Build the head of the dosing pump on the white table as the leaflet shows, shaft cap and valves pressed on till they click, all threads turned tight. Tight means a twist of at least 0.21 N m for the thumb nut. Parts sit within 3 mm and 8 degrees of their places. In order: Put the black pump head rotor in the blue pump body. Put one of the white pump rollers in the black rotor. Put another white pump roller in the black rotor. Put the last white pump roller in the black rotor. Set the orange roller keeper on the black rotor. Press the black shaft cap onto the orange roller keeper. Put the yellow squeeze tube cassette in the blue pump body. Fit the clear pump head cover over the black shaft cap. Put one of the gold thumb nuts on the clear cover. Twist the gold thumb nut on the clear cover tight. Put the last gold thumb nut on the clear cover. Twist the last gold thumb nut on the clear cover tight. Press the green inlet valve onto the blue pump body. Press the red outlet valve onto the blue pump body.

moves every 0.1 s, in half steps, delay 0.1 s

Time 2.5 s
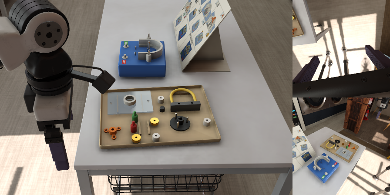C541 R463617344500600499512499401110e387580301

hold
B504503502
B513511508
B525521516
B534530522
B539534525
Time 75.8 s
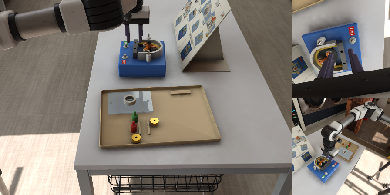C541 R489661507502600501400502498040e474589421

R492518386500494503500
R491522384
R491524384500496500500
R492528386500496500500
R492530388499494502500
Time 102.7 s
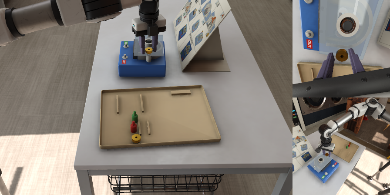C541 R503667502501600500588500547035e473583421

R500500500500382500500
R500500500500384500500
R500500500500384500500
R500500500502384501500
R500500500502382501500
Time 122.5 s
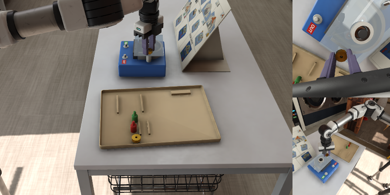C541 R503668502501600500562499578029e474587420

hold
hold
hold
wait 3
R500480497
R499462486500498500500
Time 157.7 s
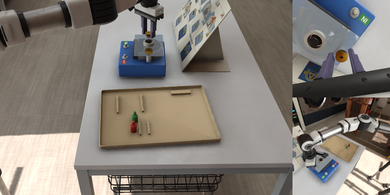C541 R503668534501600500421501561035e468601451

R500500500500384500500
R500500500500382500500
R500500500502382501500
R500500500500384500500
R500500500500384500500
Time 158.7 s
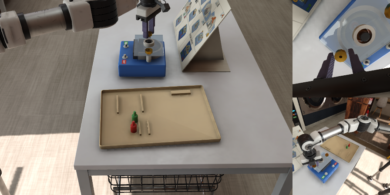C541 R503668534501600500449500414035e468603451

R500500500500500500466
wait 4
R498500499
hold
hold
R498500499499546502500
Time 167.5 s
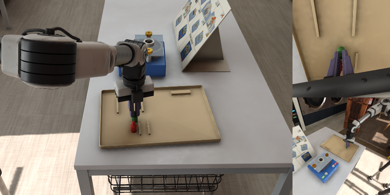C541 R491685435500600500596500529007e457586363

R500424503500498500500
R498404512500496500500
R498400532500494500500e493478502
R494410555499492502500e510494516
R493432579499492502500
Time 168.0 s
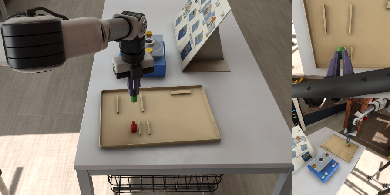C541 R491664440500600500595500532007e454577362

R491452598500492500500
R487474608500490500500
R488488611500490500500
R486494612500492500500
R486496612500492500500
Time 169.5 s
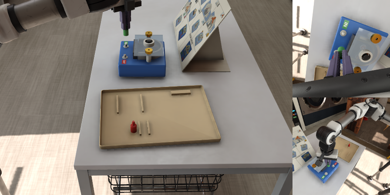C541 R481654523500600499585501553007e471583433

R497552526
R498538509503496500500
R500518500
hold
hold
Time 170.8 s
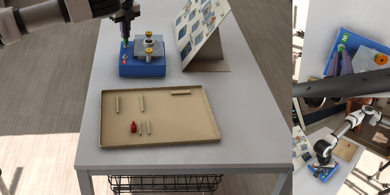C541 R480667529500600500582500557007e471591441

R500516500
R500520500
R498520499
R498524499
R498530499
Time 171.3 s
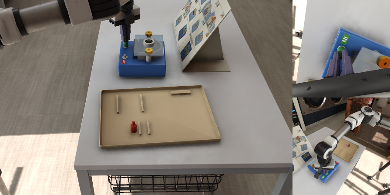C541 R480670529501600501582499557007e471592441

R500534500
R498534499
hold
hold
R500522497
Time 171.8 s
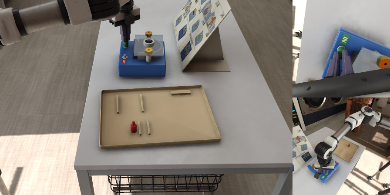C541 R480670529501600501582499557007e471593441

R498508499
R498502499
R498496499
hold
R498494499
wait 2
R498494499498500499511
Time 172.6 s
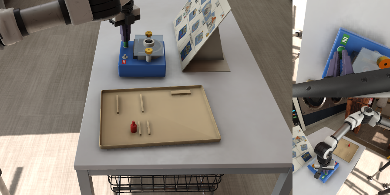C541 R480670529501600501582499557007e471592441

hold
hold
hold
hold
hold
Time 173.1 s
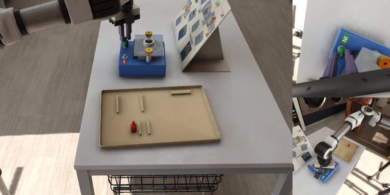C541 R480670529501600500582499557018e471592441

hold
hold
hold
R501478496
R503456487500500500507
R506448454
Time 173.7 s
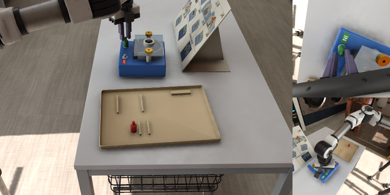C541 R480667528501600500582499557018e471591441

R510458418
R511480394500498503500
R511496388
R511510385
R511514385
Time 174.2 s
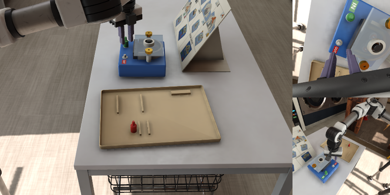C541 R483661505501600501581499558025e473583420

R511516385e491500393
R512516386500498500500
R512516386
R509516387
R511514388
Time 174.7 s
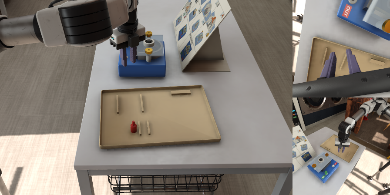C541 R486665475501600501581499559025e470582392

R512516386
R512516386499498502500
R512516386
R512518386
R510522389
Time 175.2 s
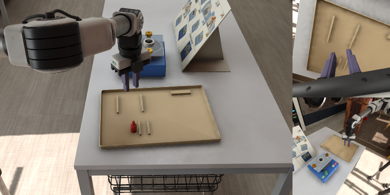C541 R489669446500600500580500560025e459581368

R509532399500500500500
R508540417500498500500
R506540445
R503534474
hold
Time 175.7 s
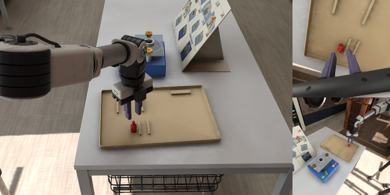C541 R491678425500600500580500561025e449584353

R500506500
R500500500
hold
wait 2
R499516502
R499532502
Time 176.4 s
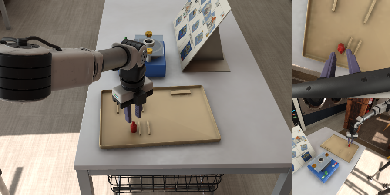C541 R491679424500600500580500560025e449585353

R500534500
R500524500
R500514500
hold
hold
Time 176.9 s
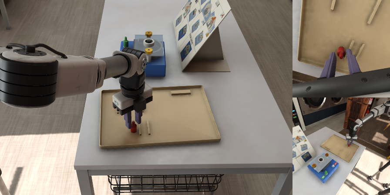C541 R491686424500600500580500560025e450589353

R500498500500500500475
hold
hold
hold
hold
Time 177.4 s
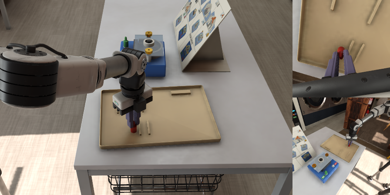C541 R491686424500600500580500560008e450589353

hold
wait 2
R500478500
R500452500
R499422504e482462493
R499402514
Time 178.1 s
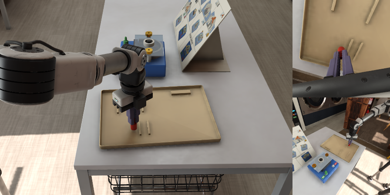C541 R491681424500600500580500560007e449586353

R496398533
R495408557e514474527
R491432585500502500500e535502539
R489454599e548504555
R486474610e556498574
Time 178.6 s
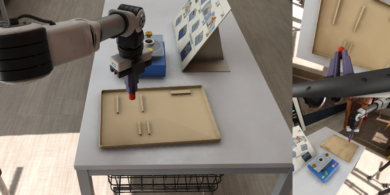C541 R489658436500600500580500560007e450578357

R485486614500502500500
R485496614
R487498615
R487496615
R487496615
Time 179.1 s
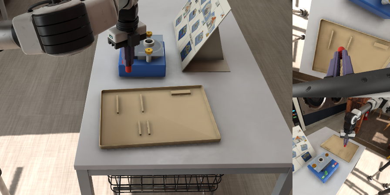C541 R486654465500600500581500559007e464577379

R486496612500502500500
R486498612
R485498614
R485502611
R490524589501502498500
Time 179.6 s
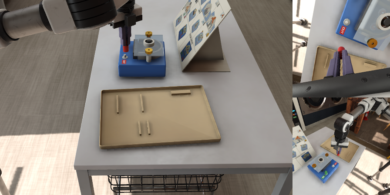C541 R482653495500600499581500558007e472579407

R492548561
R496552530
R500540510
R502520501
hold
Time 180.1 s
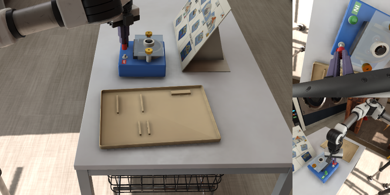C541 R480662509501600500582500557007e473584421

hold
hold
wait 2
R500514497
R500526497
R498528499
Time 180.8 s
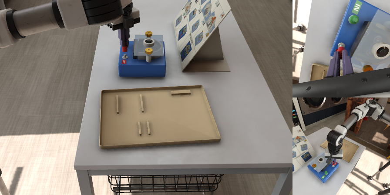C541 R480665508501600500582499557007e473585421

R500520500
R500516500e503514500
R500516500e503514500
R500522500e503516503
R498522499
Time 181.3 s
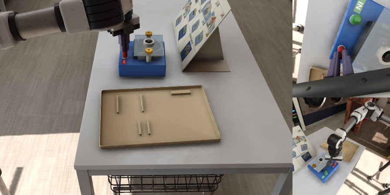C541 R480670509501600500582499557007e474589421

R498522499
R498530499
R498532499
R500534497
hold
R500532497
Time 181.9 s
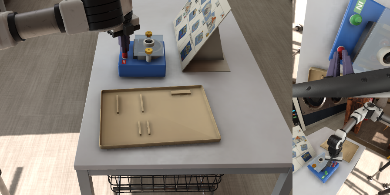C541 R480671509501600501582498558008e474590422

R500520497
R500508497
R498500499
R498496499
R498494499
hold
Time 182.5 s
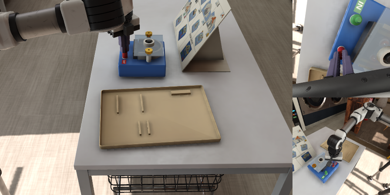C541 R480671509501600500582499557007e474590421

hold
R500494497499500502510
hold
hold
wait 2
R500498500500500500500
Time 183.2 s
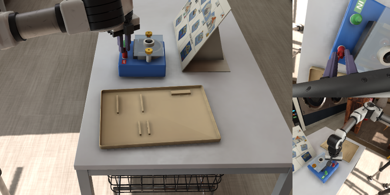C541 R480670508501600500582499557017e474589421

hold
hold
hold
R500478500
R501452498500500500540
R505420491500500500540
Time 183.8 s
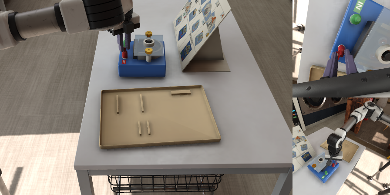C541 R480667508501600500582499557017e474589421

R510406478500500500540
R518416458500500500540
R525440443499500502530
R524466448
R516480464
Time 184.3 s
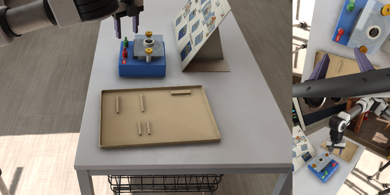C541 R484648499500600500582500557060e472578412

R507492482
hold
hold
hold
hold
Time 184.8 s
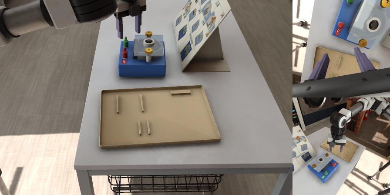C541 R486646496500600500582500557060e471577408

hold
hold
hold
hold
hold
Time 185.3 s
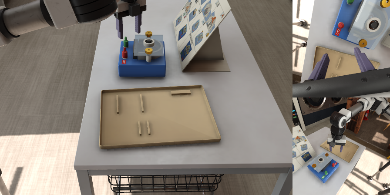C541 R486646496500600500582500557060e471577408

done
